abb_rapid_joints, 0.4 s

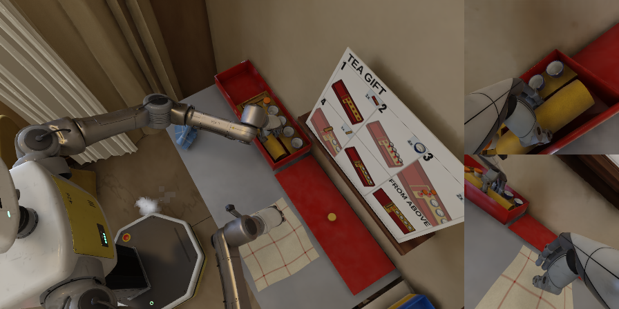R joints 45 58 -66 125 26 -75 80, 595 -205 108, 0 0 -100, 100 1 0, 20, tips 16 33 134, 25 69 136, 6 69 135, -12 69 131. L joints 59 22 -59 63 40 -67 52, 795 99 45, -17 0 -99, -99 -1 17, 40, tips 13 -17 135, 24 -73 136, 7 -74 136, -11 -72 132. Torso joints 760. Base. Camera 448 -347 1169, 14 37 -92, 88 -48 -6
T_ROB_R: MoveAbsJ [45.1,58.0,-66.5,124.6,26.1,-75.4,80.1], vmax, fine, tool0;
T_ROB_R: g_MoveTo 20.0;
T_ROB_R: Set_thumb [15.6,32.7,134.2];
T_ROB_R: Set_index [25.0,68.7,135.6];
T_ROB_R: Set_middle [6.4,69.0,135.1];
T_ROB_R: Set_ring [-11.5,69.0,131.4];
T_ROB_L: MoveAbsJ [59.5,22.1,-58.7,62.8,40.3,-67.2,52.3], vmax, fine, tool0;
T_ROB_L: g_MoveTo 39.8;
T_ROB_L: Set_thumb [13.1,-17.4,134.5];
T_ROB_L: Set_index [24.4,-73.3,135.7];
T_ROB_L: Set_middle [6.5,-73.6,135.6];
T_ROB_L: Set_ring [-11.4,-72.4,132.1];
Set_torso [760.3];
Set_base [0.0,0.0,0.0];

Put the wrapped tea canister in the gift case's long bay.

T_ROB_R: g_MoveTo 20.1;
T_ROB_R: Set_thumb [15.8,31.9,134.4];
T_ROB_R: Set_index [25.1,69.1,135.4];
T_ROB_R: Set_middle [6.5,69.4,135.7];
T_ROB_R: Set_ring [-11.5,68.2,131.6];
T_ROB_L: MoveAbsJ [59.0,22.6,-58.6,64.3,40.0,-67.9,52.9], vmax, fine, tool0;
T_ROB_L: g_MoveTo 37.2;
T_ROB_L: Set_thumb [14.1,-22.5,134.1];
T_ROB_L: Set_index [24.4,-79.0,135.7];
T_ROB_L: Set_middle [6.6,-79.9,135.5];
T_ROB_L: Set_ring [-11.4,-77.7,131.0];
Set_base [-0.1,-0.1,0.0];
